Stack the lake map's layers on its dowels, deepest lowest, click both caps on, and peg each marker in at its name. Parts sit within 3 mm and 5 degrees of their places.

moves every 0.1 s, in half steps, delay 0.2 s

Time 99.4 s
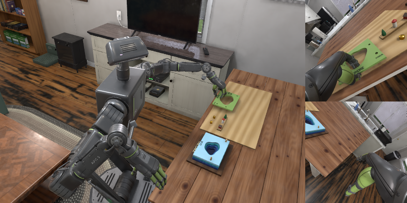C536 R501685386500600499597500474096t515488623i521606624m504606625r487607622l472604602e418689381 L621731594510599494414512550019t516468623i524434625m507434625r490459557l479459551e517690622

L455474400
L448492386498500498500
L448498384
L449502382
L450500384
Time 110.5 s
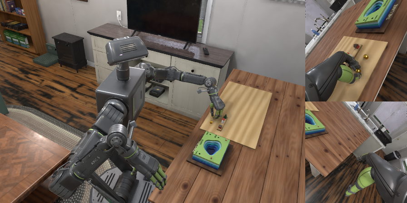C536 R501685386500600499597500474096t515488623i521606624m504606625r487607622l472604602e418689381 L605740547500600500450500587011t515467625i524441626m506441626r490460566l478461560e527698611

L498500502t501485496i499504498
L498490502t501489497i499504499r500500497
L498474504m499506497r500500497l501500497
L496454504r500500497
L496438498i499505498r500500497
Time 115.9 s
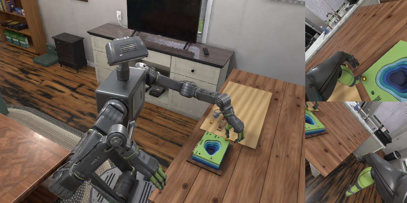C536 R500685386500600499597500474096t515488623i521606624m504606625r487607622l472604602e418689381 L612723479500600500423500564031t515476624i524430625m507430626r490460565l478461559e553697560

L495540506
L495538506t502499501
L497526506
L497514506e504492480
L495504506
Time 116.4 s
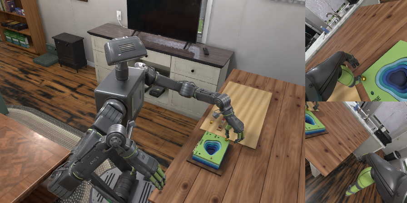C536 R500685386500600499597500474096t515488623i521606624m504606625r487607622l472604602e418689381 L612723479500600500423500564031t514476624i524430625m507430626r490460566l478461559e552697559

L493494505
L492492503t501498500
L494494503t500499500
hold
Lt499500500
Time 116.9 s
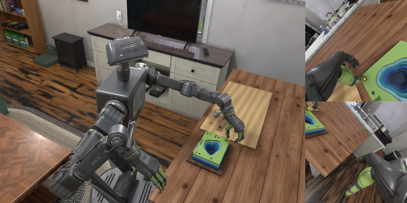C536 R501685386500600499597500474096t515488623i521606624m504606625r487607622l472604602e418689381 L612722479500600500423500564030t516475625i524430625m507430626r490460566l478461559e553695560

L496498504t499498500m500501500
L493494513t500493498i500501500m500503499r500500499
L489490525498504500500t500499500i500502501m500502500r500501500
L485492545498508500500t500501500
L481494562500512500500i500502500r500500501
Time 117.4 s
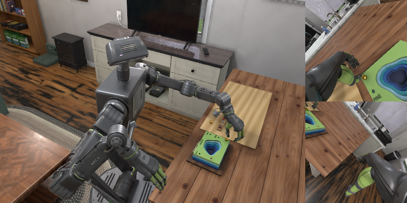C536 R501685386500600499597500474096t515488623i521606624m504606625r487607622l472604602e418689381 L612721480500600500423500564025t515471624i524431625m507432625r490460566l478461559e553695561

L475498584500514502500
L469500601500518502500
L465500617500522500500
L464502623498522500500
L464510625498522502500
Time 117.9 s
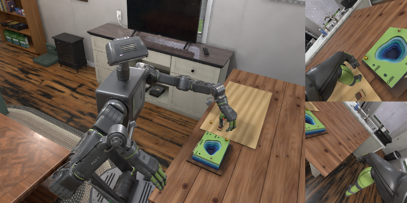C536 R501685386500600499597500474096t515488623i521606624m504606625r487607622l472604602e418689381 L607720498500600500431500573026t515474625i524433625m507432626r490460566l478461559e549697579

L467520617500522502500
L473536598500518500500
L480550572500512500500
L487554543500506502500
L492546521
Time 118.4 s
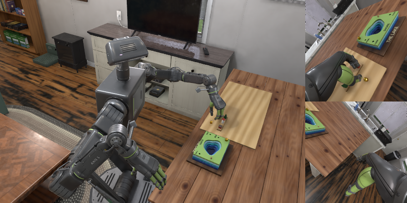C536 R501685386500600499597500474096t515488623i521606624m504606625r487607622l472604602e418689381 L599724528501600499447501585026t515474625i524433625m507432626r490460567l478461559e534697606

L495532508500500500500
L498518504
L496510502
L496506502
hold
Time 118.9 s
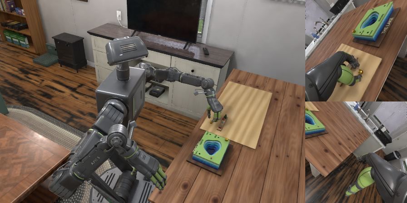C536 R501685386500600499597500474096t515488623i521606624m504606625r487607622l472604602e418689381 L598735534500600499450501587026t515474625i524433625m507432626r490460567l478461559e529699610

hold
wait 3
L498508504
L500516504
L500520504
L500518504
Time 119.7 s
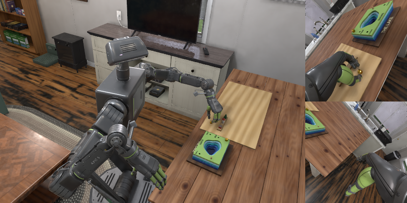C536 R501685386500600499597500474096t515488623i521606624m504606625r487607622l472604602e418689381 L598736534500600499450501586026t515474625i524433625m507432626r490460567l478461559e529699610

L498514504
L496510502
hold
hold
L498500504500500498500
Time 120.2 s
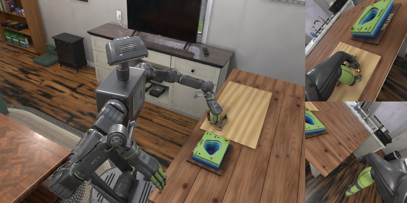C536 R501685386500600499597500474096t515488623i521606624m504606625r487607622l472604602e418689381 L598740534500600499450501586026t515474625i524433625m507432626r490460567l478461559e528701609

hold
L498502504500500500500t500494500i500505500m500506500
hold
Li500505500m500506500
Lt500495500i500505500m500506500
Lt500495500i500505500m500506500
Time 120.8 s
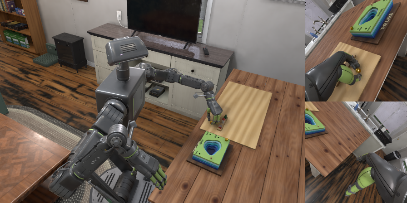C536 R501685386500600499597500474096t515488623i521606624m504606625r487607622l472604602e418689381 L598740534500600499450501587018t515470625i524437625m507437626r490460567l478461559e528701609

Lt500495500i500505500m500506500
Lt500499499i500502500m500502499
Lt500494498i499502499m499503498r500500499
Lt501488496i499504498m499505497r500500497l501500498
Lt501485495i499505498m499506497
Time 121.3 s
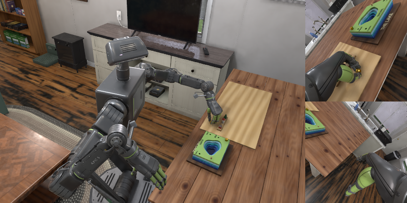C536 R501685386500600499597500474096t515488623i521606624m504606625r487607622l472604602e418689381 L598740534500600499450501587010t515467625i524442626m507443626r490460567l478461559e528701609

L496498502i499506498r500500497l501499497
L496488502t501488496m500506497r500500497
L498476504i498507498r500500497l501500498
L498458504r500500497l500500498
L496442500
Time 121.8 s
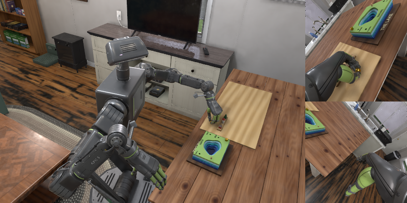C536 R501685386500600499597500474096t515488623i521606624m504606625r487607622l472604602e418689381 L598739534500600499450501587006t515464624i524442625m506443625r490460563l479460556e528700609

L494430483500498500500r500500497l500500498e542484464
L488428460500494500500
L480448425500490500500r500499497l500499498
L473476394500488500500
L469494378500486500500
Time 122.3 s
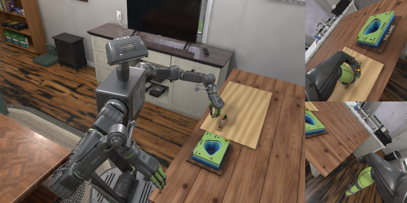C536 R501684386500600499597500474096t515488623i521606624m504606625r487607622l472604602e418689381 L597723530500600500449500586006t515464624i524442626m506443625r490460559l479460553e533695607

L469498376500486500500r499499499l500499499
L469500380498486500500
L469500380498484500500
L469502380500484500500t501489497r500498499
L469502380500486500500
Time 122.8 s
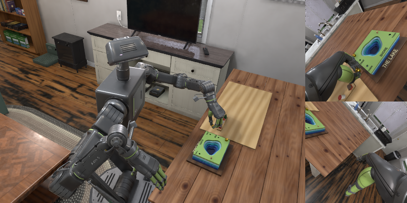C536 R501685386500600499597500474096t515488623i521606624m504606625r487607622l472604602e418689381 L590720499500600500438500579006t515464624i524442626m506443625r490459557l478459552e545700586

L469502382500488498500
L470502390500488498500e511490380
L472502404498488500500e503488396
L478502421498490500500e498488409
L482506442498492500500
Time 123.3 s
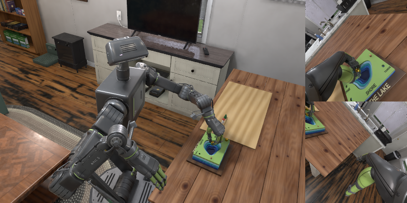C536 R501685385500600499597500474096t515488623i521606624m504606625r487607622l472604602e418689381 L583720466500600500428500569007t515464624i524442626m506443625r490457556l478458551e551700555

L486506460
L490506479500498498500
L493506489500498498500
L496506498
L496504500
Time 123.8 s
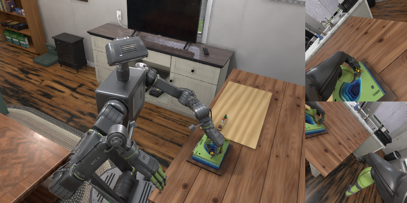C536 R501685386500600499597500474096t515488623i521606624m504606625r487607622l472604602e418689381 L579721451500600500424500565007t515464624i524442626m506443625r490457556l478458551e550699541

Li499507497m500505498
hold
hold
hold
hold
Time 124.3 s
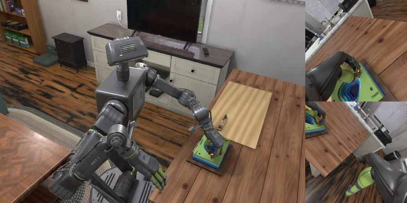C536 R501685386500600499597500474096t515488623i521606624m504606625r487607622l472604602e418689381 L579722450501600500423501564006t515464624i524442625m506443625r490457556l478458551e550699540

L497508506494500499500t501492498i499505499m500503499l500500499
L497514506488500501500
L497514506
L496510504
L496510504
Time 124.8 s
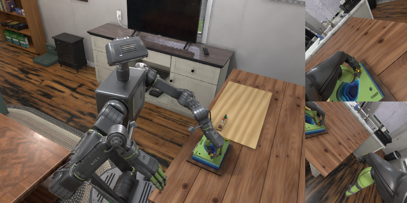C536 R501685386500600499597500474096t515488623i521606624m504606625r487607622l472604602e418689381 L579723450500600495423503564007t515464624i524442625m506443626r490457556l478458551e549702542

L496512502
L496512502
L496510504
L496504504
hold
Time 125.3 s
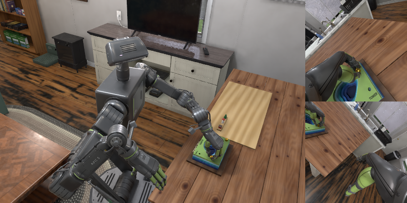C536 R501685386500600499597500474096t515488623i521606624m504606625r487607622l472604602e418689381 L579726450500600494423504564007t515464624i524442626m506443626r490457556l478458550e548703543

hold
Lt501496499i499503499m500502499
L496498502t501500500i500501500m500501500
Lt500502500i500498500m500498500
L496496504t500504500i500496500m500496500
L496486504t500510499i500490499m500488499r500501502l500501501
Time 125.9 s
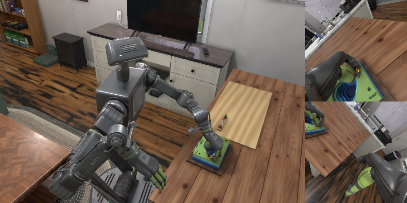C536 R501685386500600499597500474096t515488623i521606624m504606625r487607622l472604602e418689381 L579726450500600494423504564008t515465625i524441626m506442626r490457556l478458550e548704543

L498476502t500510499i499489499m500487499r500503504l501502505
L507476493502500498500t500507500i499493500m500492500r500501505l501501504
L517484488506500499500m500498500r500501503l501502504
L522492484506500501500m500501500r500499504l500501504
L520500486506498501500i500501500l500501504
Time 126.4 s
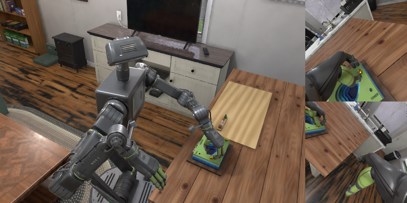C536 R501685386500600499597500474096t515488623i521606624m504606625r487607622l472604602e418689381 L580722449501600495423504564031t515475624i524430625m506429625r490459559l478460554e549701542

L511506493m500501500r500499503l500499503
L502510500r500500502l501500502
L496516504
L496522504r500501501
L496530504r500501501
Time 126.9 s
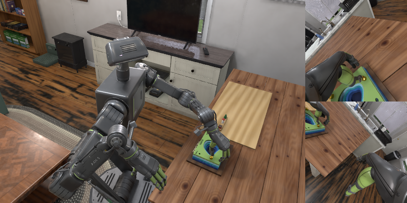C536 R501685386500600499597500474096t515488623i521606624m504606625r487607622l472604602e418689381 L584722446500600499423501563031t515476624i524431625m506431625r490458564l478461559e549698536

L496540504t501500500
L498540504r500501501
Lt502500501
L497526506t503500501
L497514506
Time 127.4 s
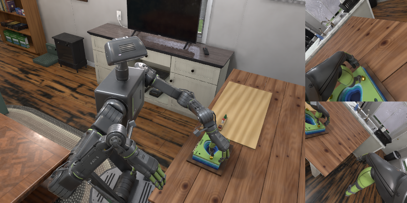C536 R500684386500600499597500474096t515488623i521606624m504606625r487607622l472604602e418689381 L584723446500600498423501564030t513476623i524431625m506431625r490459566l479461560e549699536

L498502504t503500501
L494492503t502499501
L492492503
Lt500499500
Lt499500500
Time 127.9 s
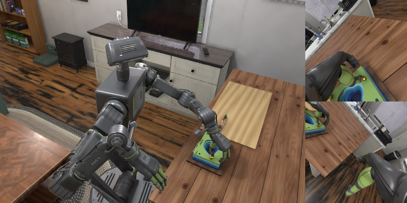C536 R501685385500600499597500474096t515488623i521606624m504606625r487607622l472604602e418689381 L585723446499600500423500563030t516476624i524431625m506431625r490460566l479461560e549698536

hold
L497498506t499498500
L501494512t499499500i500502500m500501500e505484494
L505490525
L511490543i500501500m500501500
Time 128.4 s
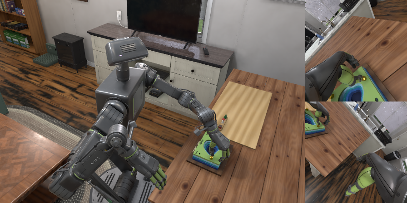C536 R501685386500600499597500474096t515488623i521606624m504606625r487607622l472604602e418689381 L584722446500600499423501563029t516475625i524431625m506431625r490460566l479461560e549698536

L517494564
L525498585
L533500600500502500500
L536502613
L539500621
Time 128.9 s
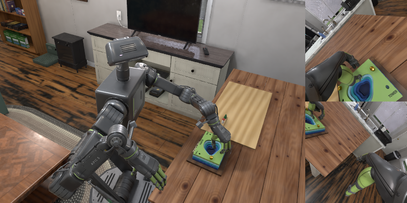C536 R501685386500600499597500474096t515488623i521606624m504606625r487607622l472604602e418689381 L588720457501600499423501563027t515474625i524432625m506432625r490460566l479461560e552698549

L541500623
L541500623500500502500
L541500625
L543502625e487484563
L541502623
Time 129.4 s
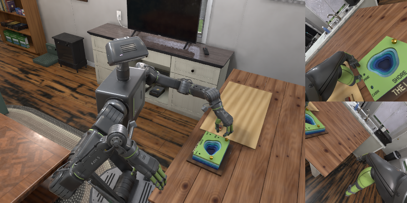C536 R501685386500600499597500474096t515488623i521606624m504606625r487607622l472604602e418689381 L601720491501600499423501564027t515474625i524432625m506432625r490460566l479461560e549699575

L539504619
L535510606
L528516590
L519522564
L511524543
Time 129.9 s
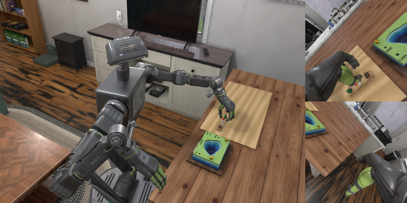C536 R501685386500600499597500474096t515488623i521606624m504606625r487607622l472604602e418689381 L612721522500600499424501564027t515474625i524432625m506432625r490460566l479461560e542696595

L504522523
L501514510
L498508504
L496506502
hold
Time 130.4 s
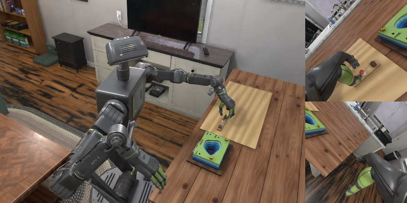C536 R501685386500600499597500474096t515488623i521606624m504606625r487607622l472604602e418689381 L616726532500600499424501565027t515474625i524432625m506432625r490460566l479461560e539697600

hold
hold
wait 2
L494510501
L492520501
L494528503
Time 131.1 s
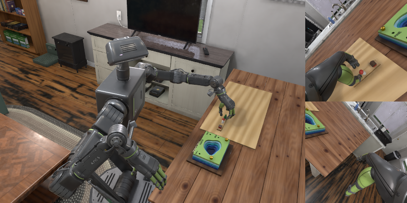C536 R501685386500600499597500474096t515488623i521606624m504606625r487607622l472604602e418689381 L616727532500600499424501564027t515474625i524432625m506432625r490460566l479461560e538697600

L496530504
L496532504
L496526502
L496518502
L498510502
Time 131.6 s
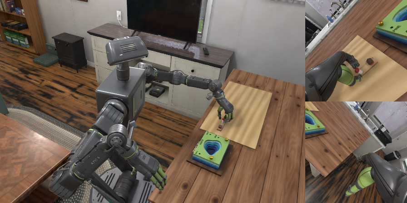C536 R501685386500600499597500474096t515488623i521606624m504606625r487607622l472604602e418689381 L616734532500600499424501564027t515474625i524432625m506432625r490460566l479461560e537699600

L498506504
hold
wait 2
Lt500494500i500505500m500505500
hold
Lt500494500i500505500m500505500
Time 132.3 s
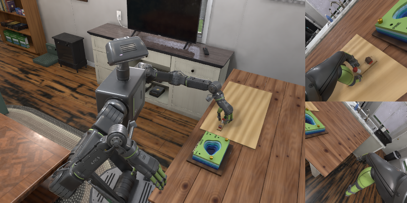C536 R501685386500600499597500474096t515488623i521606624m504606625r487607622l472604602e418689381 L616736532500600499424501564027t515474625i524432625m506432625r490460566l479461560e536700600

Lt500495500i500506500m500505500
Lt500495500i500505500m500505500
Lt500495500i500506500m500505500
Li500506500m500505500
Lt500497499i500502499m500501499
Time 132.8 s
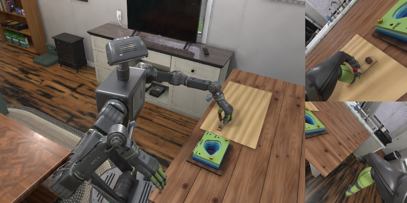C536 R501685386500600499597500474096t515488623i521606624m504606625r487607622l472604602e418689381 L616736532500600499424501564011t515466625i524440626m506440625r490460566l479461560e536700600

Lt501492497i499502498m500502498r500500499l500499499
Lt501488496i499503498m500504498r500500497l500500497
L496494502i499504498l501500497
L496482502i499505498m499505498r500500497l501500497
L498464502t501491497r500500497l501499497
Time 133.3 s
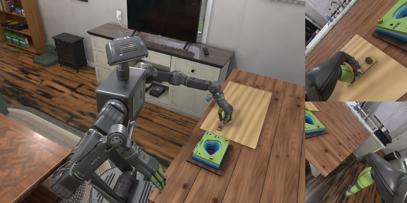C536 R501685386500600499597500474096t515488623i521606624m504606625r487607622l472604602e418689381 L616736532500600499424501564008t515464624i524442625m506441625r490460566l479461559e536700600

L498446502i499505499r500500497
L489432491
L477426471500500500500r500500497l500500498
L460442443
L441466415
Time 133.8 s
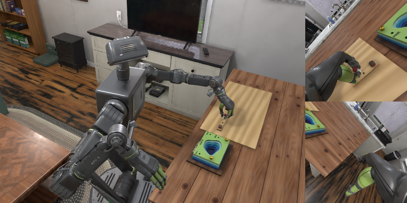C536 R501685386500600499597500474096t515488623i521606624m504606625r487607622l472604602e418689381 L615725531500600499423501564007t515463624i524442625m506441625r490460560l479460554e539697600

L429488398t500491497r500499498l500499498e536508431
L425498393
L425502395
L423502393r499499499l500499499
L425502395
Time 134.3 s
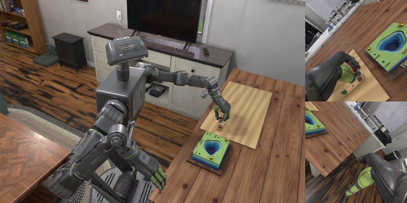C536 R501685386500600499597500474096t515488623i521606624m504606625r487607622l472604602e418689381 L600716509501600499423501564007t515463624i524443625m506441625r491459557l479459552e545696590

L425502395
L425502395r500498499
L428502400
L434506406e507498400
L440510419
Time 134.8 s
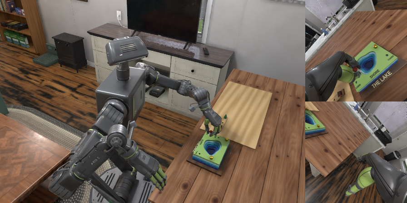C536 R501685386500600499597500474096t515488623i521606624m504606625r487607622l472604602e418689381 L580717480500600499423501564007t515463624i524443625m506441625r490458556l478458551e550700567

L452512438
L465516456500500500500
L477518473
L487514489
L492510499
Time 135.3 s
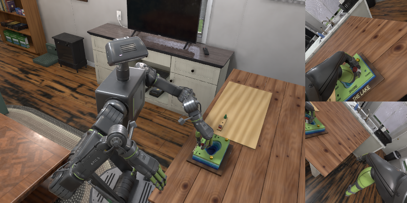C536 R501685386500600499597500474096t515488623i521606624m504606625r487607622l472604602e418689381 L567719459500600499423501564007t515463624i524443625m506441625r490457556l478458551e550701548

L496506502
hold
L496502502
hold
hold
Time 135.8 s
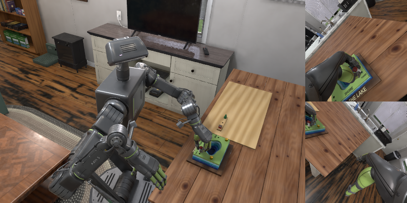C536 R501685386500600499597500474096t515488623i521606624m504606625r487607622l472604602e418689381 L566721457500600499423501564007t515463624i524443625m506441625r490457556l478458551e549703546

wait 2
L493504505497500494500
L489508505491500489500
L489510505
L494510503
L498512502
